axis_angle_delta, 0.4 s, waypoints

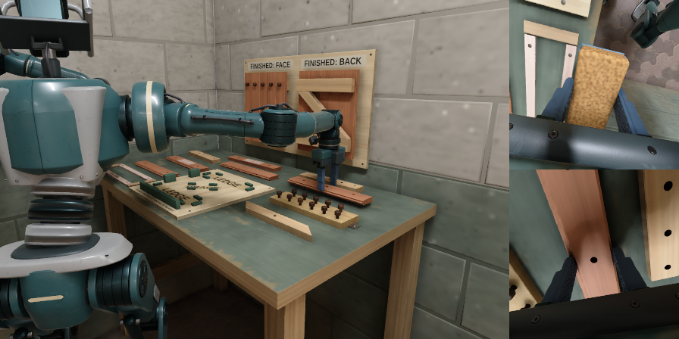R 121 -727 32, -1 -1 -100, 47 -88 0, 49. L 352 -23 132, 1 1 -100, -50 86 0, 51. Base. Camera -855 -307 361, 95 -18 -26, -19 -98 -1

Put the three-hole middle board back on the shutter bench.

right position: 0.0 0.0 -1.0; rotation: -0.12 -0.08 -0.99 0.1; gripper: 4.0
left position: 0.0 0.1 0.0; rotation: -1.00 0.03 -0.09 0.1; gripper: 4.1
base: 0.0 0.0 0.0
